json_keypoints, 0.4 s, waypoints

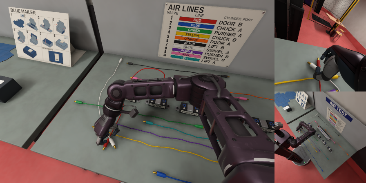R 307 102 42, -12 -12 -99, -68 74 -1, 15, tips 14 20 91, 14 59 92, 5 37 62, -8 33 56, -18 33 50. Base. Head 0 50. Camera 128 -1 535, 64 0 -77, 0 -100 0
{"arm": {"points": [321.4, 116.3, 160.0, 318.8, 89.2, 41.8, 295.1, 115.1, 41.7], "thumb": [14.1, 20.0, 90.6], "index": [14.0, 58.7, 91.8], "middle": [5.2, 36.5, 61.9], "ring": [-8.3, 33.5, 55.7], "little": [-17.7, 32.7, 50.1]}, "base": [0.0, 0.0, 0.000], "head": [0.000, 0.872]}

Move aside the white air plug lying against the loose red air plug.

{"arm": {"points": [314.1, 109.9, 117.3, 312.5, 82.9, -0.9, 287.4, 107.9, -1.0], "thumb": [14.7, 19.3, 90.3], "index": [13.9, 58.6, 91.8], "middle": [5.2, 36.6, 61.4], "ring": [-8.3, 33.5, 55.8], "little": [-17.6, 32.9, 49.9]}, "base": [0.1, 0.0, 0.000], "head": [0.002, 0.873]}
